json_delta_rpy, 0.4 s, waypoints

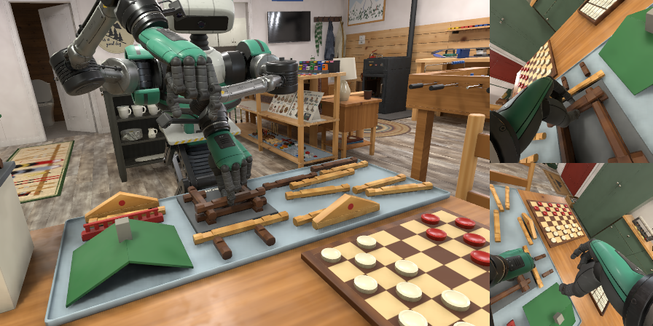R 694 -195 259, 0 1 -100, 82 57 0, 41, tips 15 8 125, 15 85 126, 7 44 74, -10 40 66, -21 39 59. L 628 -125 57, -1 4 -100, -100 -6 1, 6, tips 16 -32 124, 15 -60 126, 7 -45 63, -10 -43 56, -22 -41 51. Base. Camera 1216 -326 340, -88 36 -32, 40 91 -6

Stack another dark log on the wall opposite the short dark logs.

{"right": {"position": {"x": 0.0, "y": -0.1, "z": 0.0}, "grip": 0.42, "thumb": {"thumb_x": 0.0, "thumb_y": 0.1, "thumb_z": 0.0}, "index": {"index_x": -0.6, "index_y": -0.6, "index_z": 0.0}, "middle": {"middle_x": 0.0, "middle_y": -0.1, "middle_z": -0.6}, "ring": {"ring_x": -0.1, "ring_y": -0.1, "ring_z": -0.3}, "little": {"little_x": 0.2, "little_y": -0.1, "little_z": -0.1}}, "left": {"position": {"x": 0.5, "y": -0.4, "z": -5.1}, "rotation": {"roll": 0.0, "pitch": 0.1, "yaw": 0.1}, "grip": 0.00, "thumb": {"thumb_x": 1.3, "thumb_y": -8.5, "thumb_z": -2.0}, "index": {"index_x": 1.0, "index_y": 8.6, "index_z": -2.4}, "middle": {"middle_x": 0.0, "middle_y": -0.1, "middle_z": 0.0}, "ring": {"ring_x": -0.1, "ring_y": -0.3, "ring_z": -0.2}, "little": {"little_x": 0.7, "little_y": 0.9, "little_z": 0.7}}, "base": {"forward": 0.1, "left": -0.1, "turn_left": 0.0}}
